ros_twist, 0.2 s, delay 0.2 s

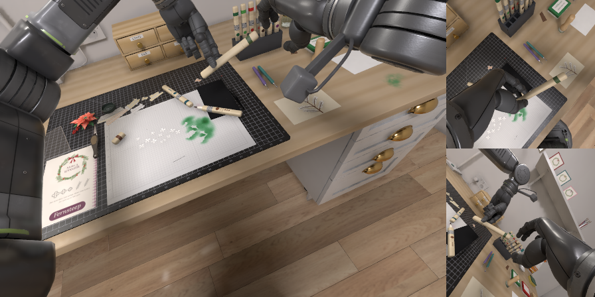R 608 121 218, 61 32 -72, 33 72 61, 37, tips 15 21 124, 24 73 126, 6 73 126, -10 40 66, -22 39 59. L 617 268 142, -38 -55 -75, -77 -25 58, 7, tips 15 -33 125, 25 -54 126, 6 -56 125, -10 -43 56, -22 -42 51. Camera 237 39 389, 51 34 -79, 40 -91 -14

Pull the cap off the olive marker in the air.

right_twist: {linear: {x: 0.021, y: 0.071, z: 0.020}, angular: {x: -0.01, y: -0.11, z: 0.07}}
right_gripper: {position: 0.037}
right_thumb: {thumb_x: 0.000, thumb_y: 0.000, thumb_z: 0.000}
right_index: {index_x: 0.000, index_y: 0.000, index_z: 0.000}
right_middle: {middle_x: 0.000, middle_y: 0.000, middle_z: 0.000}
right_ring: {ring_x: 0.000, ring_y: 0.000, ring_z: 0.000}
right_little: {little_x: 0.000, little_y: 0.000, little_z: 0.000}
left_twist: {linear: {x: -0.018, y: -0.038, z: 0.019}, angular: {x: -0.12, y: 0.19, z: 0.31}}
left_gripper: {position: 0.000}
left_thumb: {thumb_x: 0.000, thumb_y: 0.000, thumb_z: 0.000}
left_index: {index_x: 0.000, index_y: 0.000, index_z: 0.000}
left_middle: {middle_x: 0.000, middle_y: 0.000, middle_z: 0.000}
left_ring: {ring_x: 0.000, ring_y: 0.000, ring_z: 0.000}
left_little: {little_x: 0.000, little_y: 0.000, little_z: 0.000}
